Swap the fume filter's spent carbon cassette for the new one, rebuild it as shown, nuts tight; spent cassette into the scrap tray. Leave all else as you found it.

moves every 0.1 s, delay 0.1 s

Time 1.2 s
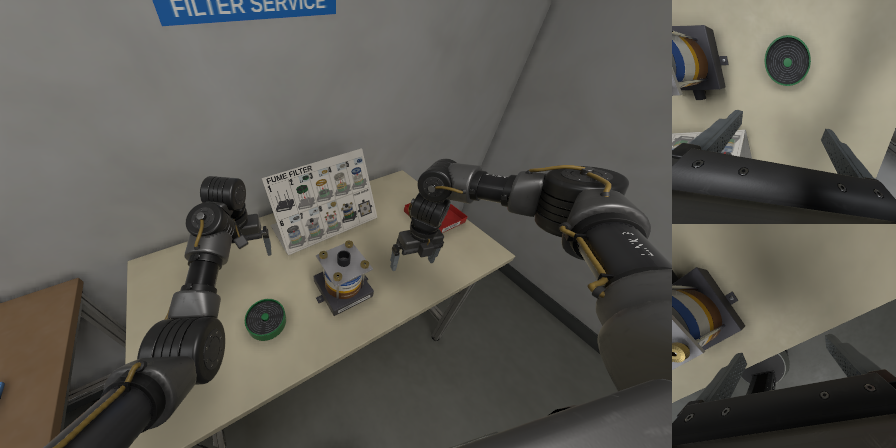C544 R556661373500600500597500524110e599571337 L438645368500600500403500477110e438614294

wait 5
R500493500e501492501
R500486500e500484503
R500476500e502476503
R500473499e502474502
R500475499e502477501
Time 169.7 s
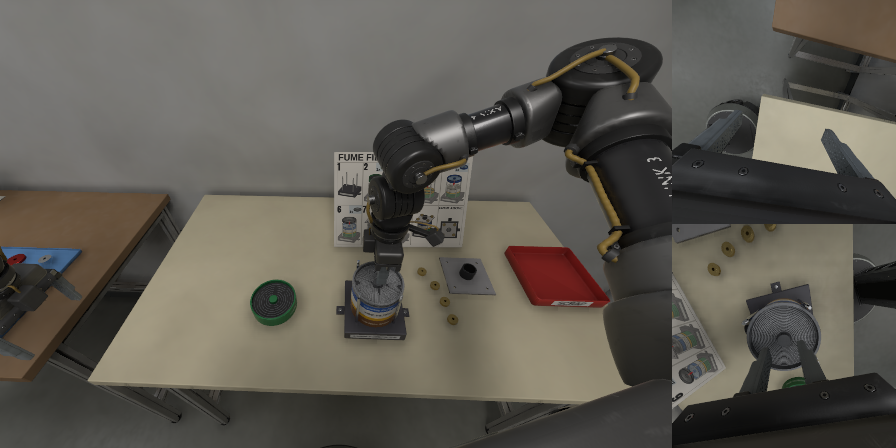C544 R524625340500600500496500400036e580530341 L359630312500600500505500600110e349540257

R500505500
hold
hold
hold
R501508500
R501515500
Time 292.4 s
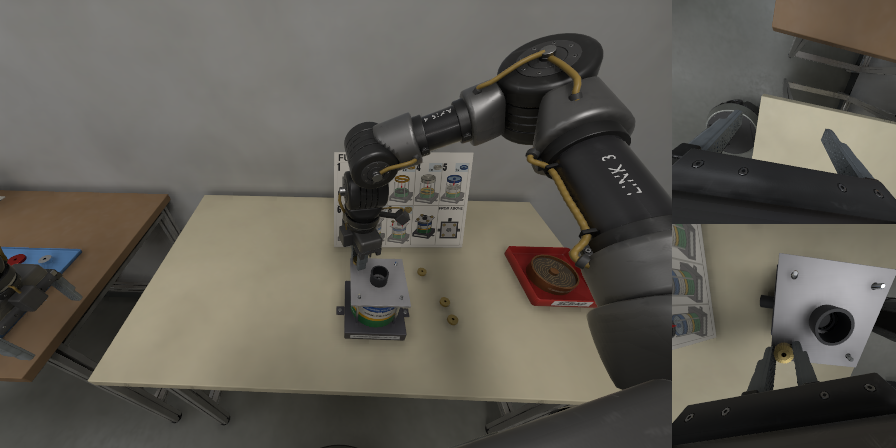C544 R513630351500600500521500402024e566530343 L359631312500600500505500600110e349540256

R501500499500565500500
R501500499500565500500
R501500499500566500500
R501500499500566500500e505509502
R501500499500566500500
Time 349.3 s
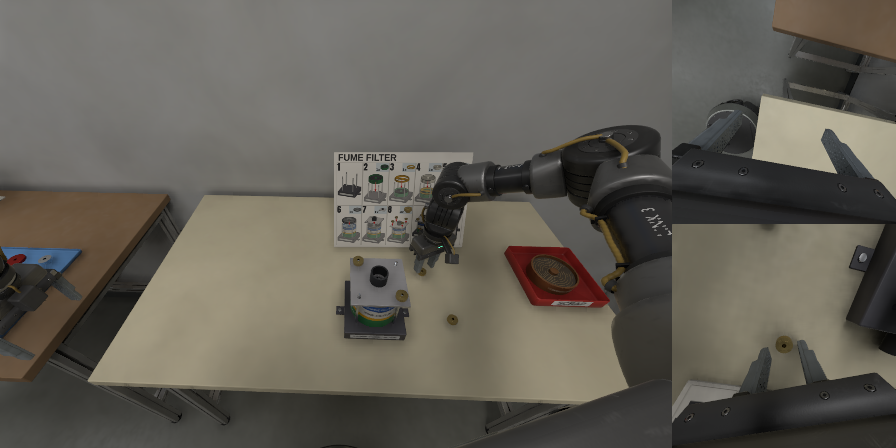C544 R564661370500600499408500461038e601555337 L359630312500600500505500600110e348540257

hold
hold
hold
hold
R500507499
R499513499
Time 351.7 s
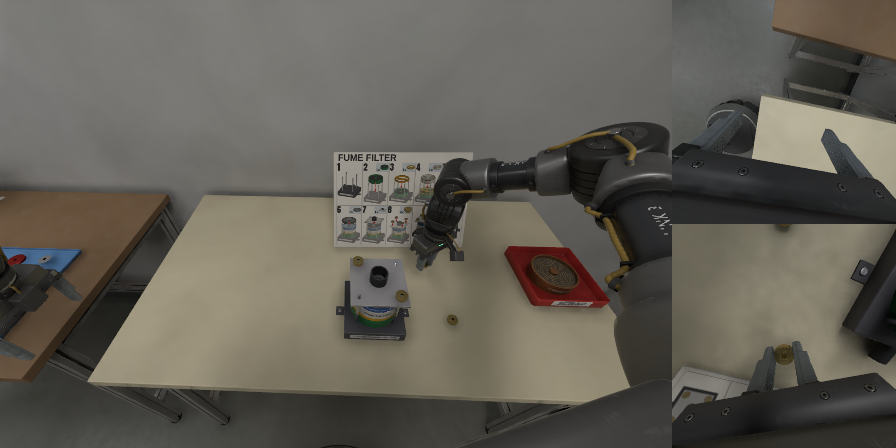C544 R563655370500600500418500443024e602552336 L358631312500600500505500600110e348540256

R492441493500452500500e501455493
R489443490499452500500
R482445486499451499500
R476451480500451499500
R466464473500452500500
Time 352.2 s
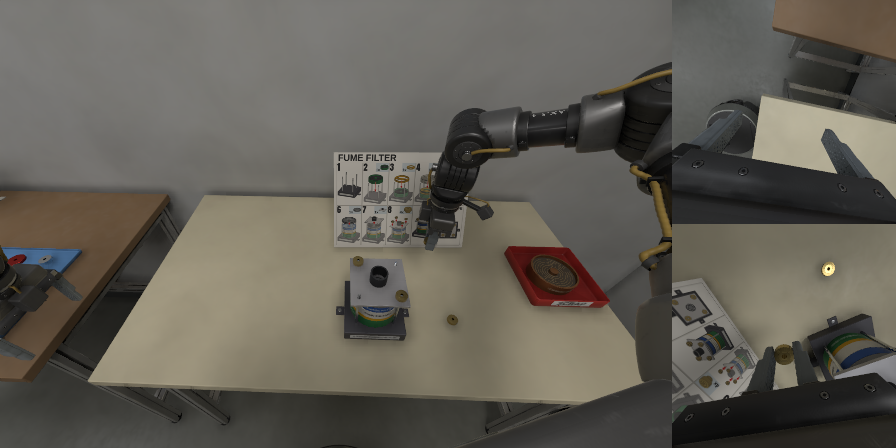C544 R559627366500600500484500401024e603531333 L358631312500600500505500600110e348540257

R460477467499452500500
R455489464499451500500e470482506
R453496463500451500500
R452500462500452500500
R453500462499453500500
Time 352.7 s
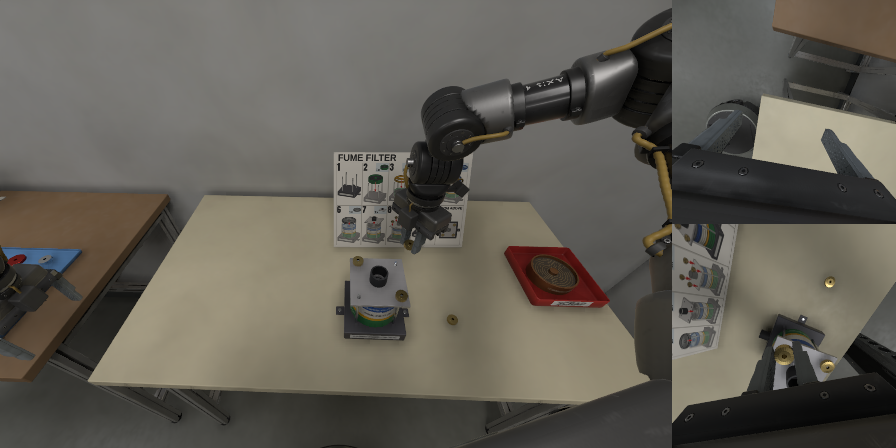C544 R539617351500600501562501421024e592520334 L358630312500600500505500600110e348540257

R453500462499452500500
R455501463499453500500e452492506
R460506468500458500500e454495505
R469511475500465501500
R480515483499474501500
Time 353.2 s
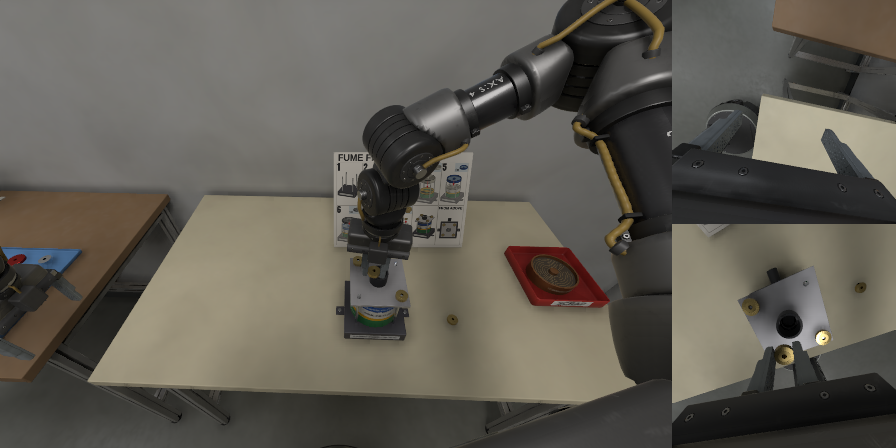C544 R518617333500600500599500488024e570517338 L359630312500600500505500600110e348540257

R491515492500482500500
R498513498500490500500
R500509500500495500500
R500506500
R499504499
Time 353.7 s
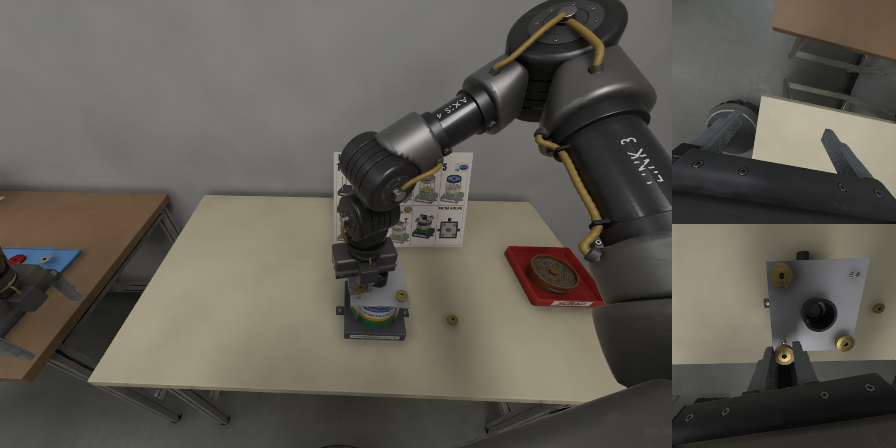C544 R512624329500600500599500517024e562521340 L358630312500600500505500600110e348540256

hold
R500500500
hold
hold
hold
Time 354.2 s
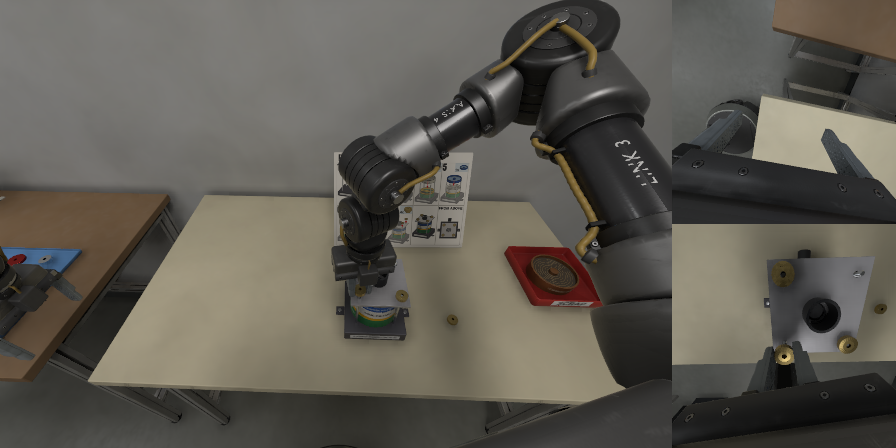C544 R512625329500600500599500517024e562522340 L359631312500600500505500600110e349540257

R500504501
R500509501
R500512501
R501511500
R500507500
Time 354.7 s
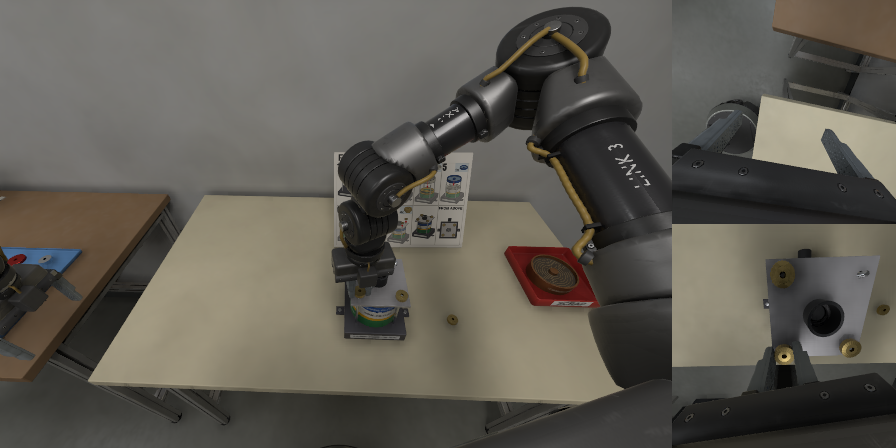C544 R512628329500600500599500517024e562525341 L359631312500600500505500600110e349540257

R500503500
hold
hold
hold
R500501500500524501500
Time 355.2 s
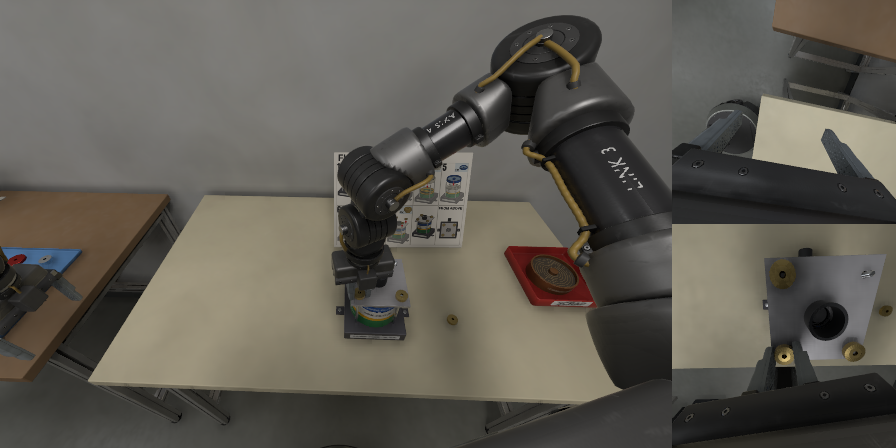C544 R512629329500600500599500517024e561526342 L359631312500600500505500600110e348540257

R500501500500549501500e503504501
R500501500500564500500
R500501500500566500500e501503501
R499501500500566501500
R499501500500566500500
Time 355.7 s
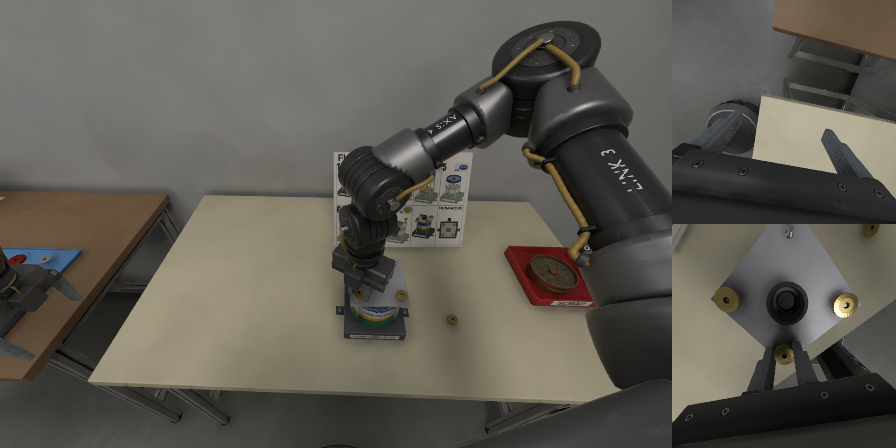C544 R512629329500600500579500438024e562527342 L358630312500600500505500600110e348540257

R499501500500566500500e500505501
R498501500500566501500
R498501501500567501500
R498501501500566500500e500504501
R498501502500567500500
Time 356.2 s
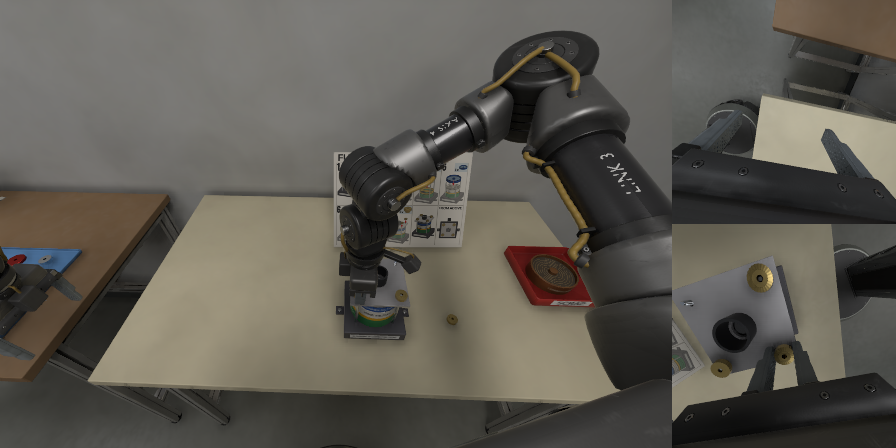C544 R512629329500600500481500402024e563529343 L358630313500600500505500600110e348540257

R498501502500566500500
R498501502501566500500e500503501
R499501503501566500500
R499501503501566500500
R499501503500566500500
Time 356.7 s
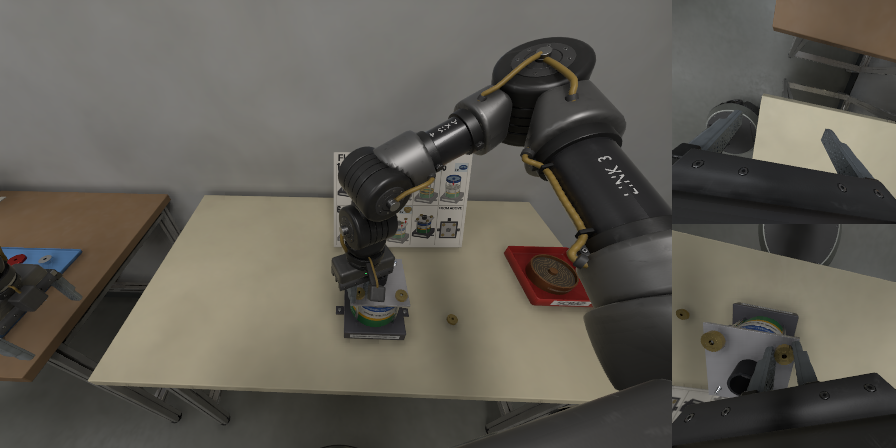C544 R512629329500600500404500473024e564531343 L358630313500600500505500600110e348540257

R500501503500566500500e502504501
R500501503501566500500
R500501503501566500500
R501501503500567500500e501502500
R501501503500567500500
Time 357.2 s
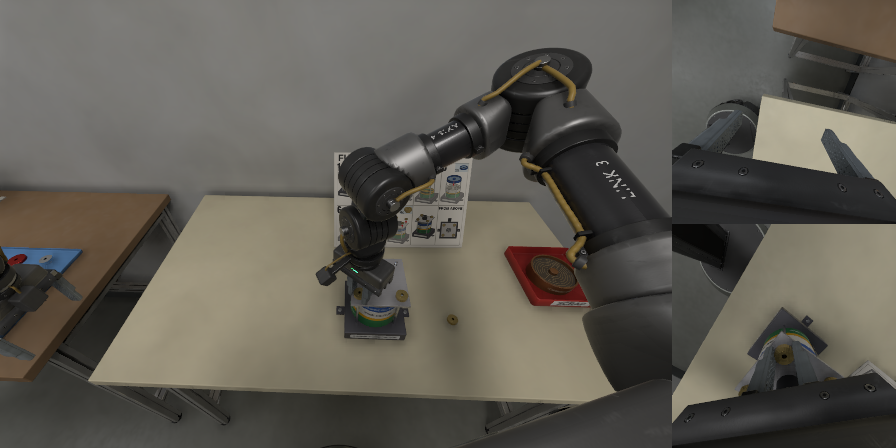C544 R512630329499600500432500573024e565534344 L359631313500600500505500600110e349540257

R501501503500566500500
R502501502500566499500
R502501502500567499500
R502501501500567500500e502504501
R502501501500563500500
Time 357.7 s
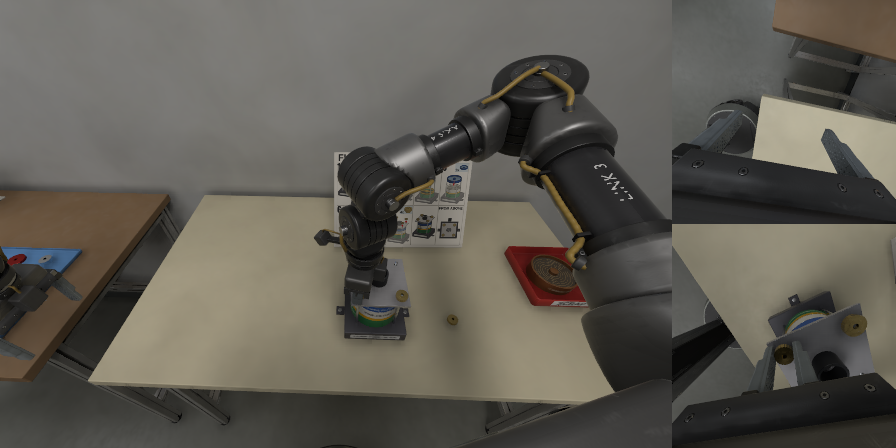C544 R512629329500600500535500594024e565535344 L359631312500600500505500600110e349540257

R502501501500542500500
hold
R501501500500504500500
hold
hold
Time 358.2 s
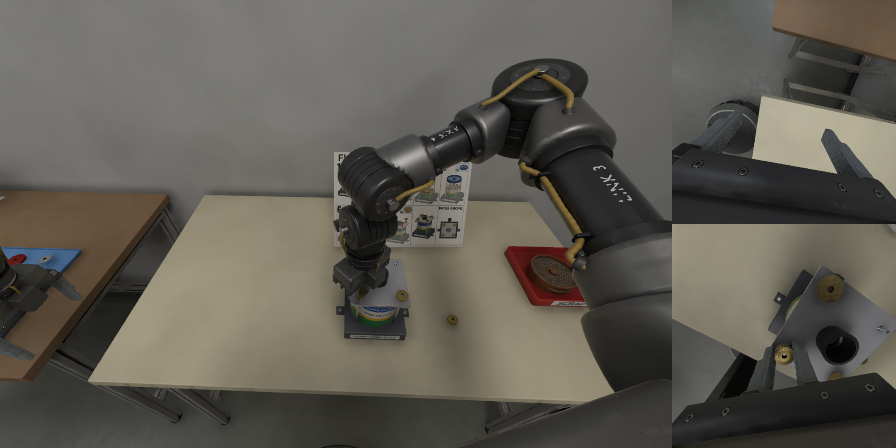C544 R512629329500600501574500567024e566536344 L359631312500600500505500600110e349540257

R501501500499500500510
R501501500499496500509
R501501500500476500500e498497499
R501501499500453500500
R501500499500439500500
R500499499500435500500e499495499
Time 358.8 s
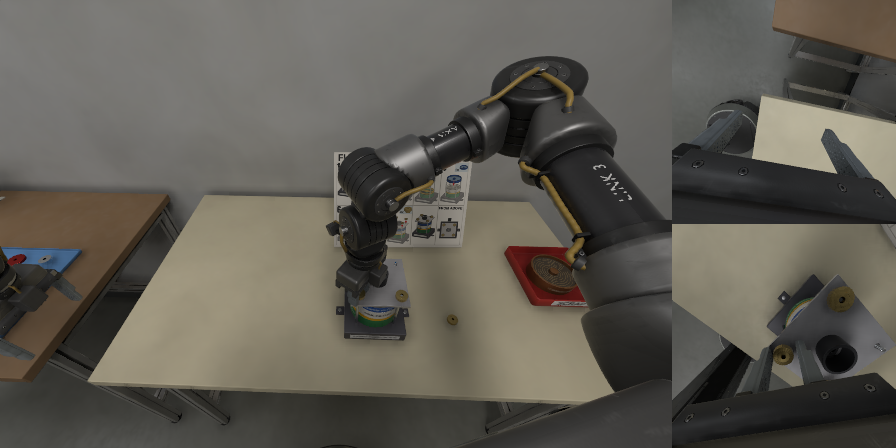C544 R512630329500600500551500586033e565536344 L359630312500600500505500600110e348540256

R500499500500435500500
R500499500500435500500
R500500500500435500500e498495499
R500500500500435500500
R500500500500435500500
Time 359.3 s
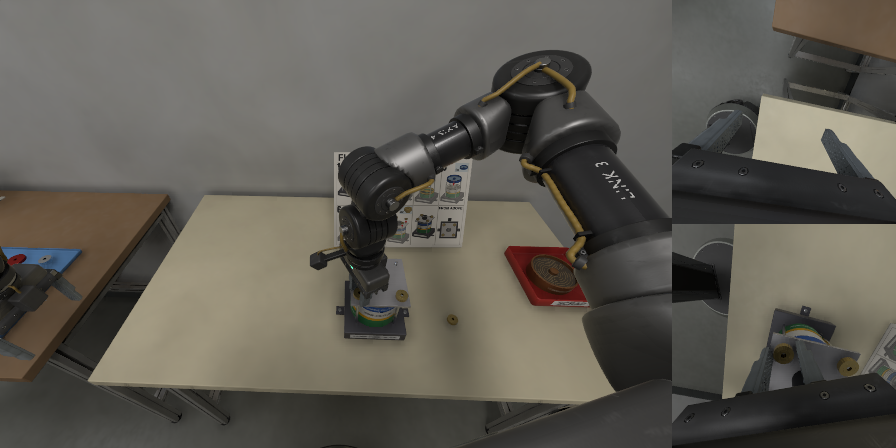C544 R512630329500600500447500585033e565534344 L359630312500600500505500600110e349540257

R500500500500435500500
R501500500500435501500e498495498
R501500500500434501500
R500499500501434501500
R500500499501435500500
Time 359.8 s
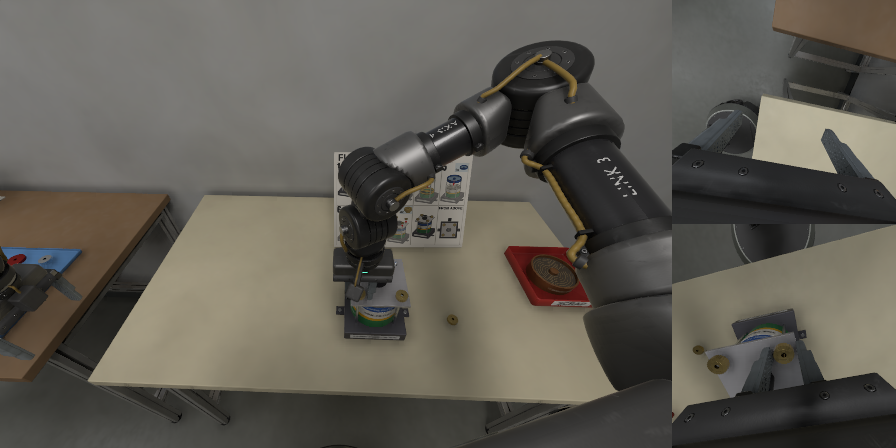C544 R512630329500600500400500491033e564531343 L359630312500600500505500600110e349540257

R500500500500435500500e498495499
R500500500500435500500
R500499500500435500500
R500499500500435500500
R501500500500435500500e499496499
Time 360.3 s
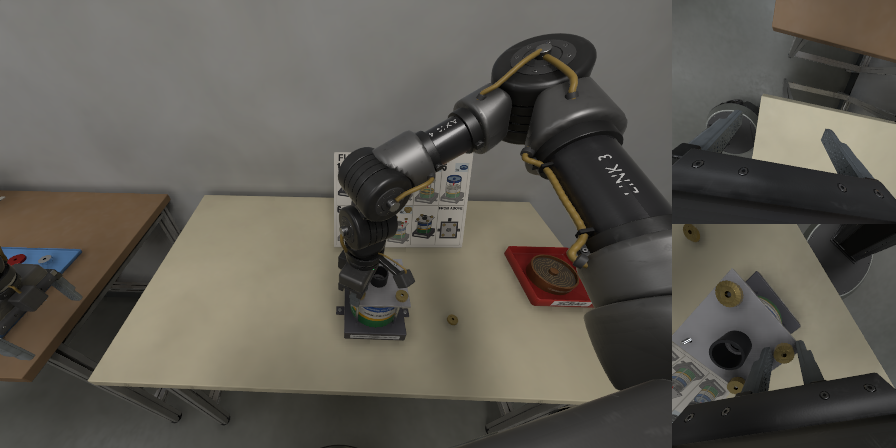C544 R512630329500600500462500407033e563530343 L359631312500600500505500600110e349540257

R500500500500435500500
R500500500500435500500
R500500500500435500500e499495499
R501500500500435500500
R500500499500435500500
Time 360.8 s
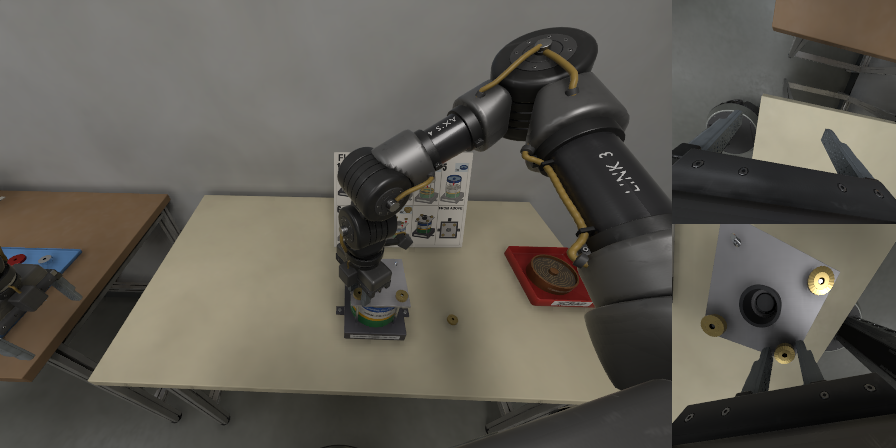C544 R512630329500600500565500424033e562528342 L359630312500600500505500600110e349540257

R500500499500435500500e498496499
R500499500500439500480
R501499500500459500500
R500500500
hold
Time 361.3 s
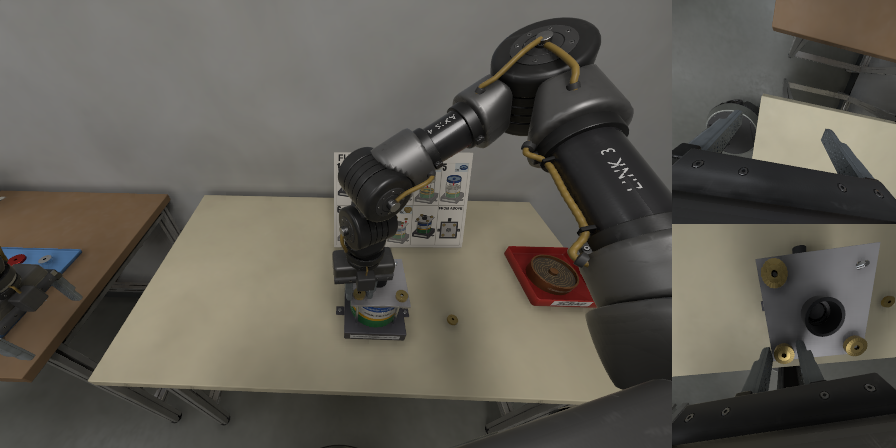C544 R512629329500600500599500513032e562526342 L359631312500600500505500600110e349540257

hold
hold
R500500500500504500500
R500500500500524500500e500499500
R500500500500547500500
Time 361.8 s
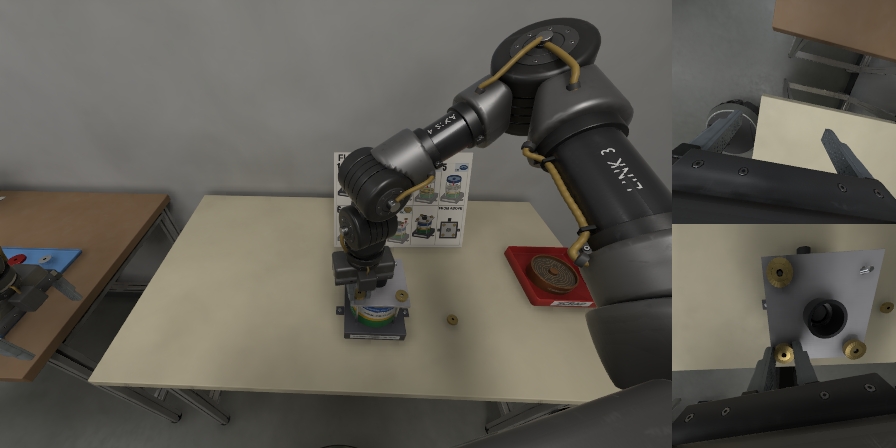C544 R512629329500600500599500512025e562526342 L359631312500600500505500600110e348540257

R500500500500561500500
R500500500500565500500e502503501
R500500500500565500500
R500500500500565500500
R500500500500565500500
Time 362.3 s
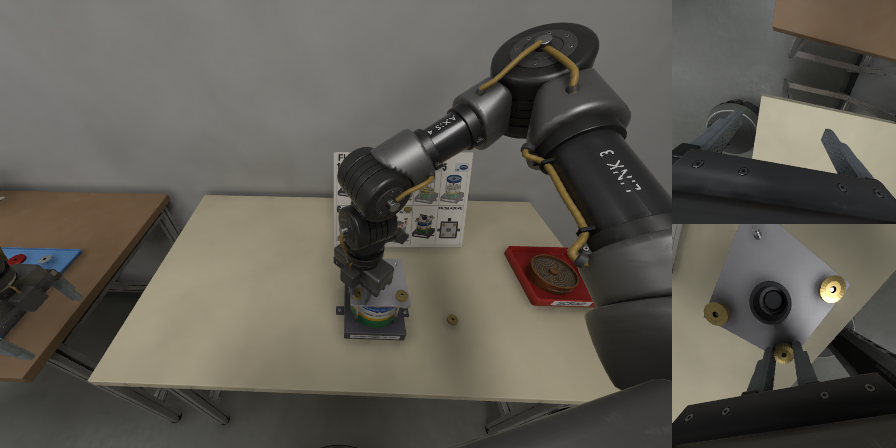C544 R512629329500600500562500421025e562528342 L359630312500600500505500600110e348540257

R500500500500565500500e502503501
R500500500500566500500
R500500500500566500500
R500500500500565500500e502503501
R500500500500565500500
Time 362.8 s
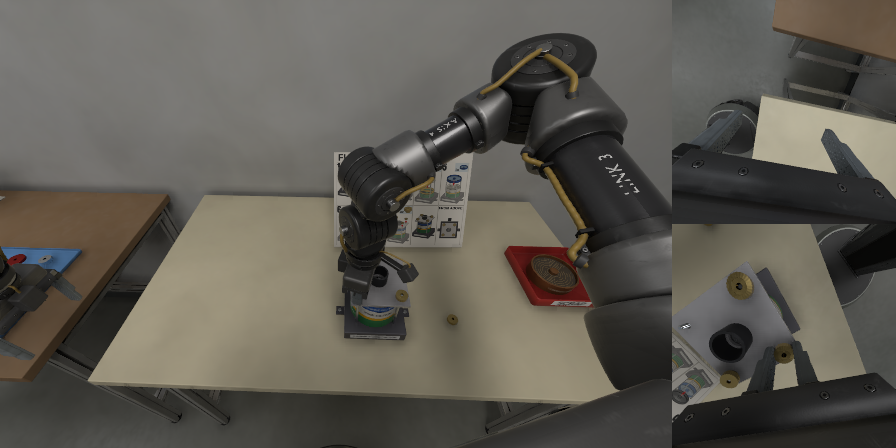C544 R512629329500600500458500409025e563530343 L359630312500600500505500600110e349540257

R500500500500565500500
R500500501500566500500e502504501
R500500501500565500500
R500500501500565500500
R500500501500565500500e502504501
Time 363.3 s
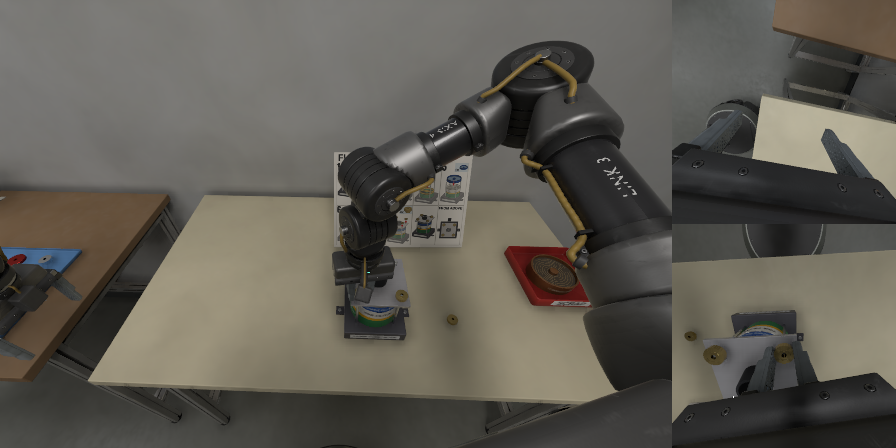C544 R512630329500600500400500496025e564532343 L359630312500600500505500600110e348540257

R500500501500566500500
R500500501500565500500e500501500
R500500501500566500500
R500500501500565500500
R500500500500565500500
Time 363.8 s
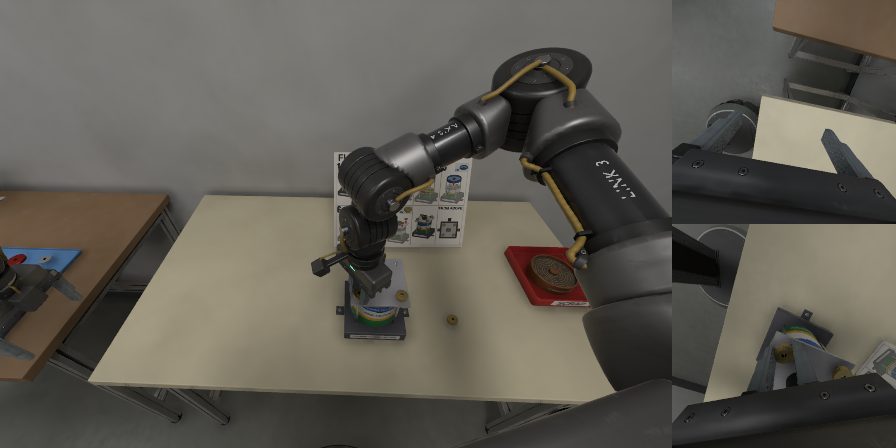C544 R512630329500600500452500587025e565533344 L359630312500600500505500600110e349540257

R500500500500565500500e502502501
R500500500500566500500
R500500500500565500500
R500500500500561500500e502502501
R500500500500541500500
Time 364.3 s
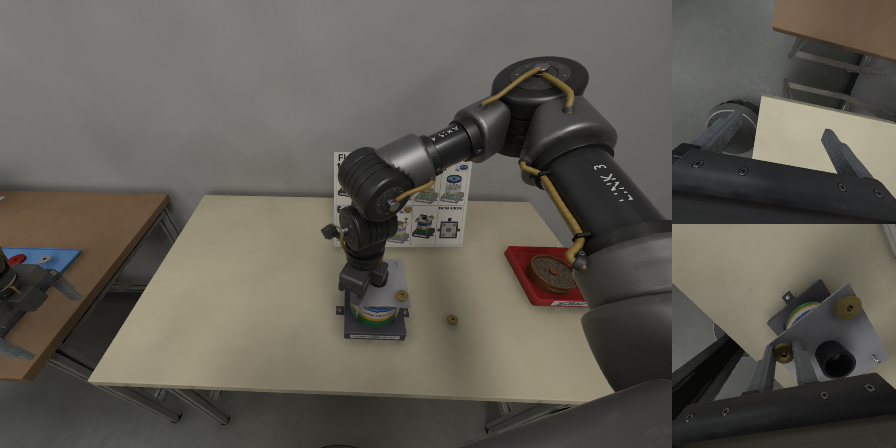C544 R512630329500600500556500583025e565536344 L359630312500600500505500600110e348540257

hold
R500500500500504500500
hold
hold
R500500500500500500510
R500500500500500500509
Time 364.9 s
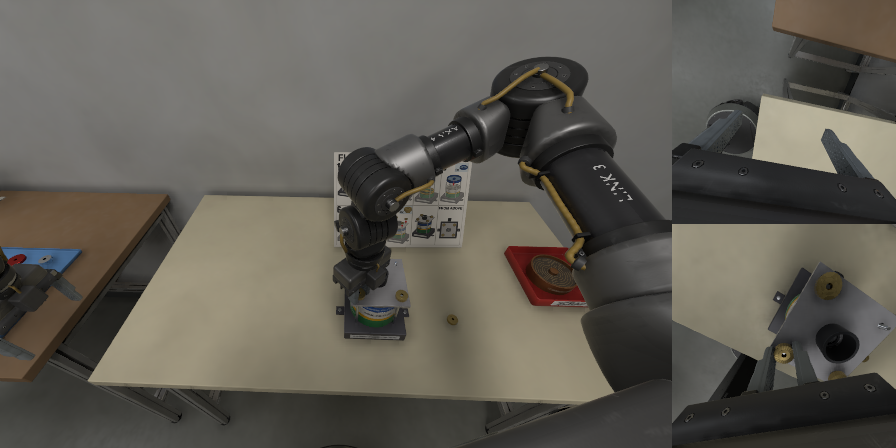C544 R512630329500600500575500566025e565536344 L359630312500600500505500600110e348540257

hold
hold
R501500500500486500500
R501500500500463500500
R501500499500444500500
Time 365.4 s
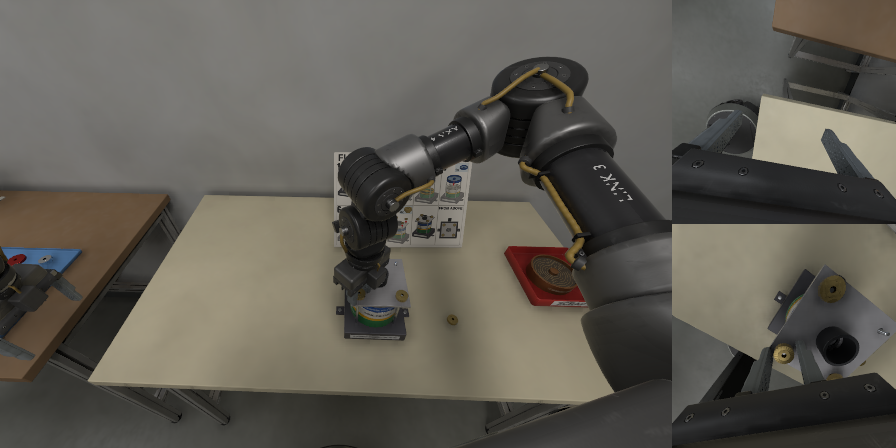C544 R512630329500600500567500574034e565536344 L359631312500600500505500600110e349540257

R500500499500436500500e498495499
R500500500500435500500
R500500500500435500500
R500500500500435500500e498496499
R500500500500434500500
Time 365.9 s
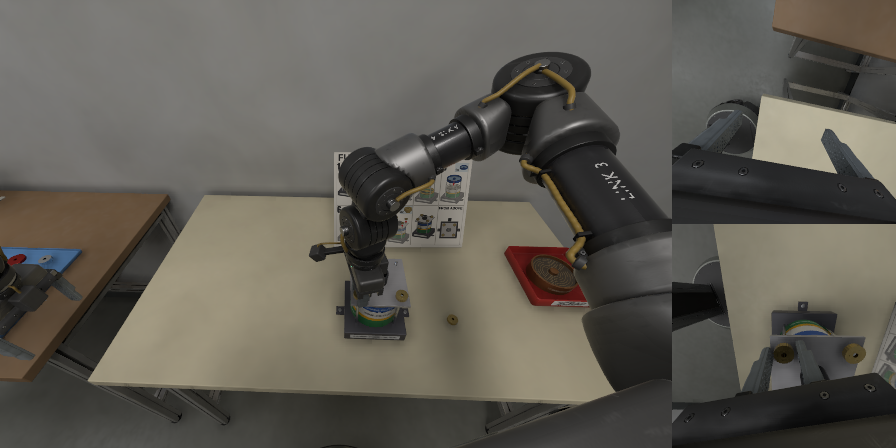C544 R512630329500600500468500595034e565535344 L359630312500600500505500600110e349540257

R500500500500434500500
R500500500500434500500e498495499
R500499500500434500500
R500499500501435501500
R500500500500435501500
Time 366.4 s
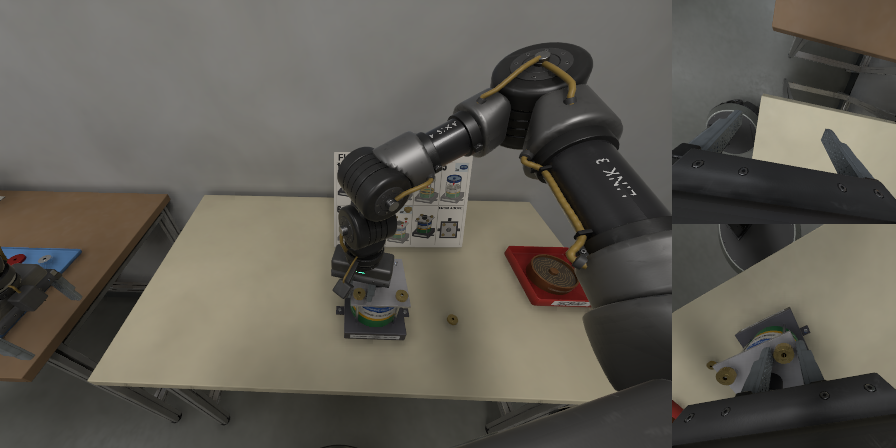C544 R512629329500600500401500514034e564532343 L359630312500600500505500600110e349540257

R501500500500435500500e499495499
R501500500500435500500
R500500500500434500500
R500500500500435500500e498495499
R500500500500435500500
